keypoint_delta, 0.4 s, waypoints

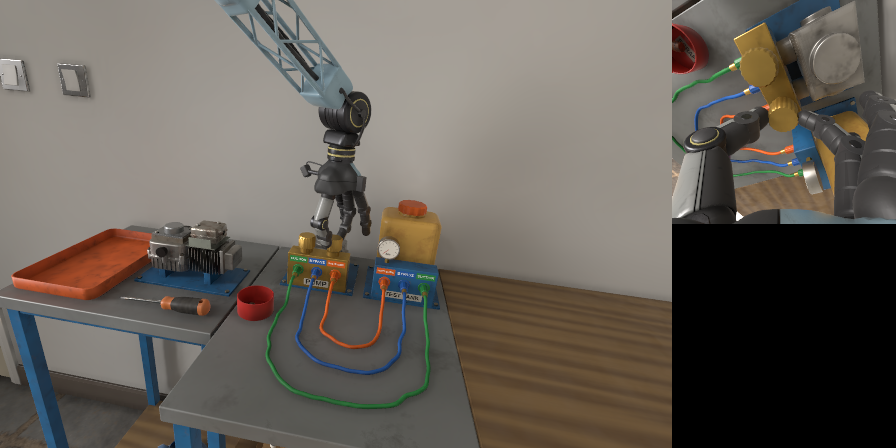R 21 317 761, 0 100 0, 58 0 82, 32, tips 0 -30 176, 30 97 175, 0 26 177, -30 95 176. Camera 457, 3 35 94, 100 -8 0

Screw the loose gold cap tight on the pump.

R500496500505500492495500508t500500500i500501500m500502499r500502499
